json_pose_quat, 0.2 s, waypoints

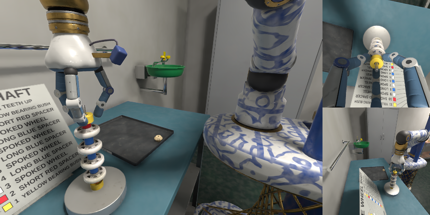R 413 414 219, 0 -1 -100, 35 94 -1, 32, tips 0 -23 146, 21 12 146, -22 13 147. Base. Camera 147 603 338, 42 -85 -34, -90 -44 1
{"arm": {"position": [0.413, 0.414, 0.219], "rotation": [0.002, -0.177, -0.984, 0.004], "gripper": 0.032, "thumb": [0.000, -0.023, 0.146], "index": [0.021, 0.012, 0.146], "middle": [-0.022, 0.013, 0.147]}, "base": [0.000, 0.000, 0.000]}

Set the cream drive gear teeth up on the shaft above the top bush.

{"arm": {"position": [0.413, 0.414, 0.220], "gripper": 0.036, "thumb": [0.000, -0.026, 0.146], "index": [0.023, 0.013, 0.146], "middle": [-0.023, 0.013, 0.147]}}
